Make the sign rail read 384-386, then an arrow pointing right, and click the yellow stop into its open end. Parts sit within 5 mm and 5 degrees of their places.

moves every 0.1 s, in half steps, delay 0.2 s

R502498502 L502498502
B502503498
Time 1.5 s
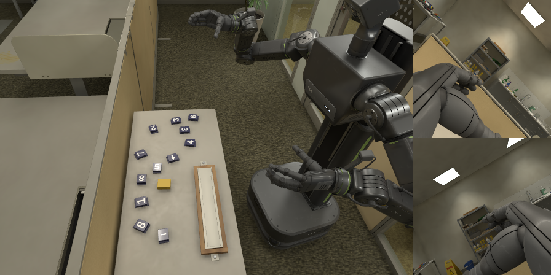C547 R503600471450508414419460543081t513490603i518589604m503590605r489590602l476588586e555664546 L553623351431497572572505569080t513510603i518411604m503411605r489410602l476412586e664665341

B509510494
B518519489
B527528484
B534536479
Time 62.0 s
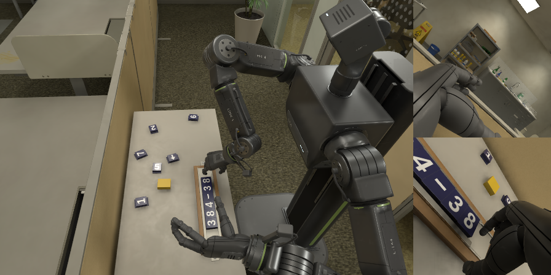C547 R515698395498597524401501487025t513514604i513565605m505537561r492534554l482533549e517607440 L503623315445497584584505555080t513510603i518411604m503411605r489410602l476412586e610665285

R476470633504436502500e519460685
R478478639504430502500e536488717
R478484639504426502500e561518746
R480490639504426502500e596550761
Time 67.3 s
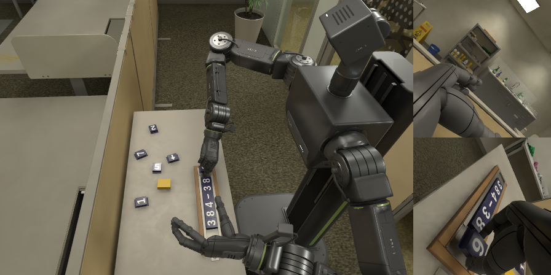C547 R509697399468595497511500401017t512519604i512559605m505537556r492535550l482534545e521631494 L503623315445497584584505555080t513510603i518411604m503411605r489410602l476412586e610665284

R500514506498500500500
R500518506
R500518504t501506499i501494499
R502514502t500502500i500498500
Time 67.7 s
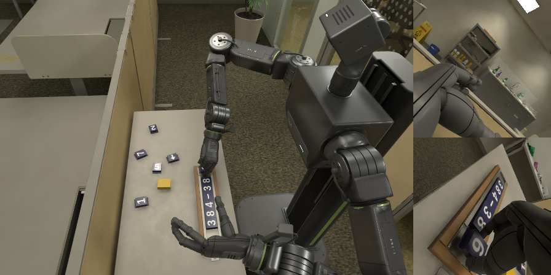C547 R509698399468595496511500401017t512519604i512559605m505537556r492535550l482534545e521632494 L503623315445497584584505555080t513510603i518411604m503411605r489410602l476412586e610665284

Rt500499500i500501500
Rt500499500i500501500
Rt500498500i500502500
Rt500498500i500502500
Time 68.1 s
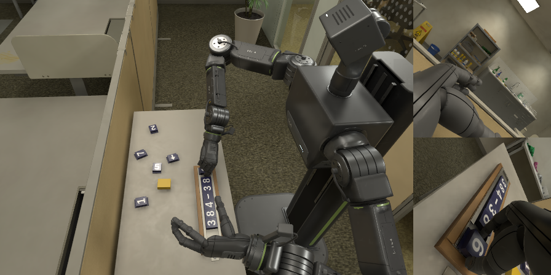C547 R509701399468595496511499401018t512518605i512560606m505537556r492535550l482534545e522634494 L503623315445497584584505555080t513510603i518411604m503411605r489410602l476412586e610665284

Rt500496500i500503500
Rt500497500i500503500m500500502r500500502l500500501
Rm500500504l500499503
R502500496m500500505
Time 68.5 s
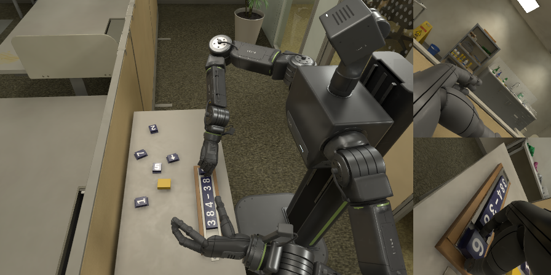C547 R509701399468595496511499401023t512515605i512563606m505537556r492535550l482534545e522634494 L503623315445497584584505555080t513510603i518411604m503411605r489410602l476412586e610665284

R502500488m500500504r499500502l500499503
R503502478
R503500466r500500502
R505500460
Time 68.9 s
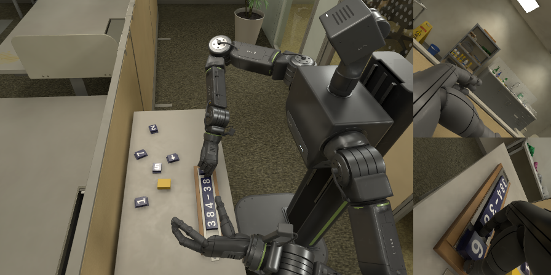C547 R509701398468595496511499401024t512514605i512565606m505537561r492535552l482533549e521634493 L503623315445497584584505555080t513510603i518411604m503411605r489410602l476412586e610665284

R507500456r500500501e481506455
R507500456r500500501
R507498460
R507498470r500499501
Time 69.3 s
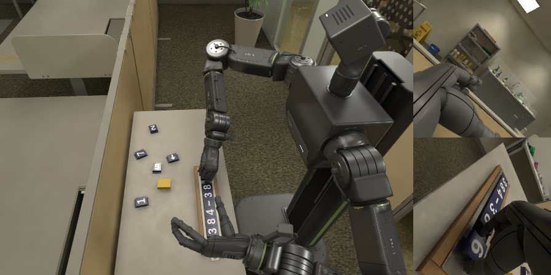C547 R509701392468595496511499401024t512514605i512565606m505537562r492535554l482532549e519635488 L503623315445497584584505555080t513510603i518411604m503411605r489410602l476412586e610665284

R504498484
hold
hold
hold
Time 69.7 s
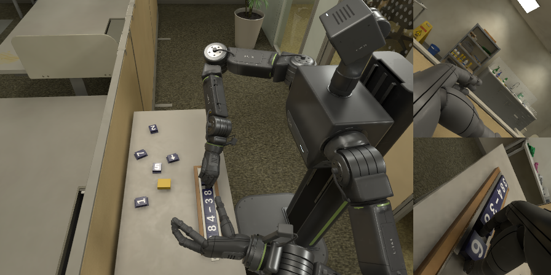C547 R510701387468595496511499401024t512514605i512565606m505537562r492534555l482532549e517636482 L503623315445497584584505555080t513510603i518411604m503411605r489410602l476412586e610665285

R496478504500502500500
R490456510500510500500t500495500i500505500l500500501
R471444521500530502500m500500501
R455446535500554502500
R441458544500572502500e507500518
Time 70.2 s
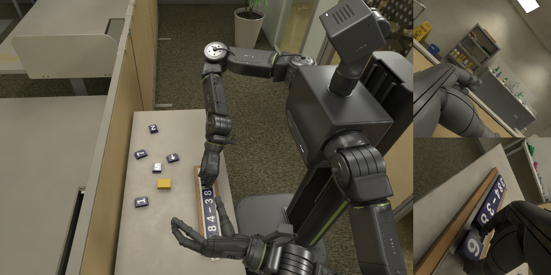C547 R509699387468595496510499400026t512513605i512566606m505537562r492534555l482532549e517634483 L503623315445497584584505555080t513510603i518411604m503411605r489410602l476412586e610665285

R433470548500584502500e504506508
R430480550500590502500e500506498
R428488550502592502500e494506486
R428494552502592502500e493506480
